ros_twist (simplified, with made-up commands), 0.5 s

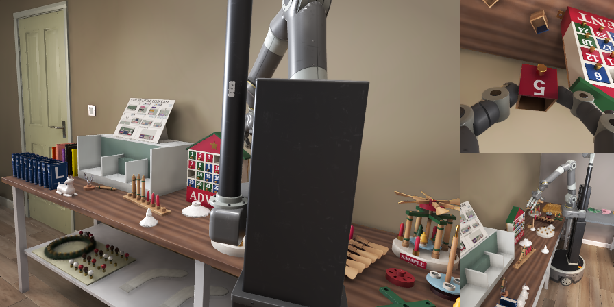R 550 205 344, 49 -3 -87, 6 100 0, 37, tips 0 -32 176, 30 95 177, 0 28 178, -30 95 176. Base. Camera -684 -17 517, 95 27 -16, 28 -96 5

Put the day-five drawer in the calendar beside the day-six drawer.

twist: {linear: {x: -0.053, y: 0.217, z: -0.067}, angular: {x: 0.00, y: -0.12, z: -0.02}}
gripper: {position: 0.022}
thumb: {thumb_x: 0.000, thumb_y: 0.000, thumb_z: 0.000}
index: {index_x: 0.000, index_y: 0.000, index_z: 0.000}
middle: {middle_x: 0.000, middle_y: 0.000, middle_z: 0.000}
ring: {ring_x: 0.000, ring_y: 0.000, ring_z: 0.000}
cmd_vel: {linear: {x: 0.000, y: 0.000}, angular: {z: 0.000}}
